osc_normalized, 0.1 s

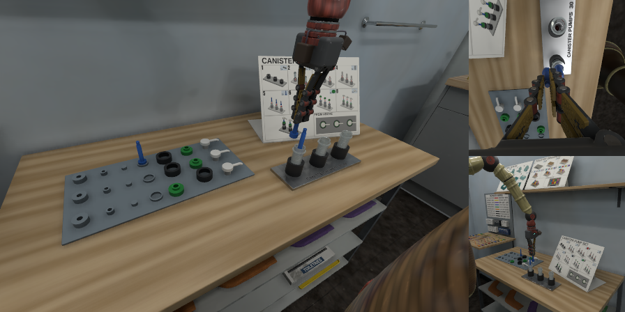R 582 -132 181, 1 1 -100, -98 -19 -1, 9. Base. Camera 156 201 397, 76 -29 -57, -32 -95 6

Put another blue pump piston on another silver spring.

[-0.015, -0.147, 0.026, 0.000, 0.000, 0.000, 0.87, 0.000, 0.000, 0.000]
